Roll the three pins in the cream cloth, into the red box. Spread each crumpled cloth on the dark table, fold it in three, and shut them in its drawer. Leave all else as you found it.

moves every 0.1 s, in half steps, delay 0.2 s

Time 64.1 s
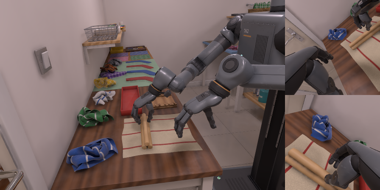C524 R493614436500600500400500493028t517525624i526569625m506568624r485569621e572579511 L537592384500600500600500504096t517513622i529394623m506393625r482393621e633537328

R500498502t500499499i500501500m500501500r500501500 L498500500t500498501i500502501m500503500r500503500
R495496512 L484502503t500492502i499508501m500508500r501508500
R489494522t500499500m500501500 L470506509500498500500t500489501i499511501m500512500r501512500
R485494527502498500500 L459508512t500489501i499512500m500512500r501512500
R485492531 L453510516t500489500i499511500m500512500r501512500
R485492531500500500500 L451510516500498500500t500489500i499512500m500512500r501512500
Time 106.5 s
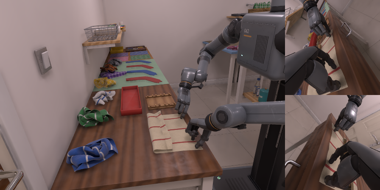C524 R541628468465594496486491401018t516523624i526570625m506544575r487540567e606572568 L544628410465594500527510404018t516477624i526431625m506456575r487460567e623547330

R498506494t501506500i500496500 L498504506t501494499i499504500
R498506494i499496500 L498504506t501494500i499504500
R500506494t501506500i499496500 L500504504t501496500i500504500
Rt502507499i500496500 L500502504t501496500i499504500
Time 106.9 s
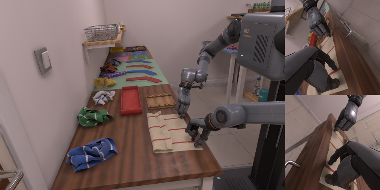C524 R541628467465594496486491401012t515526624i525565625m506544575r487540567e606573567 L544628411465594500527510404010t516472623i525436625m506456575r487460567e623548330

R500506496t502507499i500496500 L500504504t501495500i499504500
R500506494t502506500i500496500 L498504506t501495500i499505500
Rt501504500i500496500 Lt501495500i499505500
R500506496t501504500i500496500 L500504504t501494500i499505500
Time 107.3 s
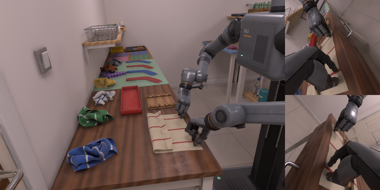C524 R541628466465594496487491401003t516533623i525560625m506544575r487540567e606574567 L544628412465594501527510404003t516468624i525441625m506456575r487460567e623549330

R500508496t501505500i500496500 L500504504t501495500i500505500
Rt500505500i499496500 Lt500495500i499505500
Rt500505500i500496500 L500506500t500495500i499505499
Rt500505500i500496500 Lt500494500i499505499
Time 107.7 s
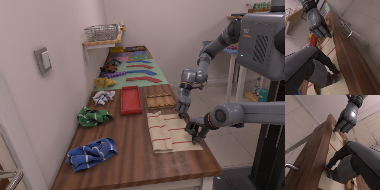C524 R541628465465594495487490401000t517538624i524554625m506544575r487540567e606574566 L544628413465594501527511404000t517462624i524447625m506456575r487460567e622550330

R500508502t500506500i499495499
Lt502488496i499512495m500500498r500500499
Rt502512496i499489496m500500499r500500499 Lt503479491i498522490m500500497r500500497
Rt503523491i498479490m500500497r500500497 Lt505473486i498528484m500500497
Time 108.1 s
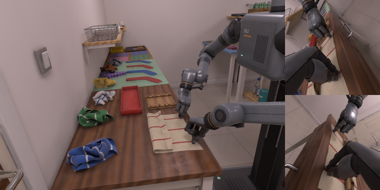C524 R541628465465594495487490401000t516541624i524552625m506544575r487540567e606574566 L544628413465594501527511404000t516460625i524449625m506456575r487460567e622550331

Rt505530486i498471484 Lm500500497r500500497
Rt505528487m500500497r500500497 Lt507476488m500500497r500500497
Ri498474485m500500497r500500497 Lt508481492i499518489m500500497r500500497
Rt508522490i499480488m500500497r500500497 Lm500500497r500500497
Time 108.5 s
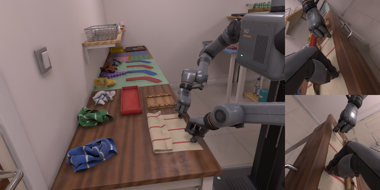C524 R541628465465594495487490401000t514545624i524550625m506544573r487540565e606575566 L544629413465594501527511404000t512452621i523456622m506456572r487460564e622550331

Rt508521490m500500497r500500497 Lm500500497r500500497
Rm500500497r500500497 Lt508482491m500500497
Rm500500497 Lm500500497r500499498
Rm500500497r500501498 Lm500500497r500499498
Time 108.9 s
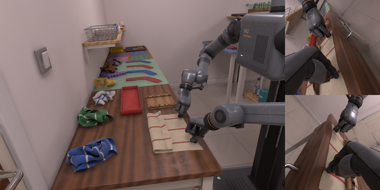C524 R541629465465594495487490401000t512550621i523542622m506546571r487540560e606575566 L544629413466594501527511404000t512450621i523460621m506454570r487460560e622550331

Rm500500497 Lm500500497
Rm500500497r500501499 Lr500499499
Rm500500497r500501499 Lr500498499
Rr500501499 Lm500501498
Rr500501499
Rm500499498
Lm500501498
hold
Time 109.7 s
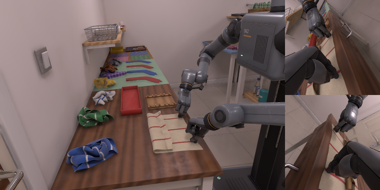C524 R541629465465594495487490401000t512551621i523542622m506548568r486542557e606575566 L544629413466594501527511404000t512449620i523460621m506454566r486457556e622550331

hold
Lm500501498
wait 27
R498496504498508496500t508517492i499485491m500499499r500500501 L498492500500494496500t507485493i499514491m500501499r500501501
R498488504496514490500t505503498i500498498m500497502r500499504 L496484500502486492500t505498498i500501498m500502503r500502504
R496480502497518488500t505485502i502517504m500496506r500500507 L496478500504482490500t505515503i502481505m500502508r500501505
R496476502499522486500t504481502i502521503m500498504r500498508 L496474498505478488500t504521503i502474505m500501505r500502507
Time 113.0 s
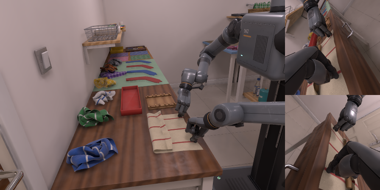C524 R541628465467594496483490402000t512551621i523542621m506547567r486542557e606575566 L544628413467595500530510405000t512450620i523460620m506454565r486457557e622550331

R496474504497522486500t504480503i502520504r500498506 L498474498505478486500i502478505r500502507
R494476504497522486500t504482503i502518504m500500503 L496476498503478486500t504517503m500500504r500501505
R496480504499520488500 L496478500503480488500
R496482502498516490500i500501500 L496480500502484490500t501502501i500499500
